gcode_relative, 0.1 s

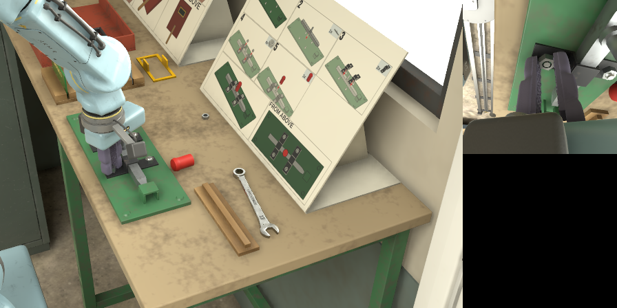R 339 176 948, 1 1 -100, 88 48 1, 13. Camera 111 -741 1667, 36 72 -60, 90 -43 2

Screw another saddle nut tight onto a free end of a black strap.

G91 G1 X-0.4 Y0.4 Z0.0 A0.1 B0.0 C-5.8 S0.1
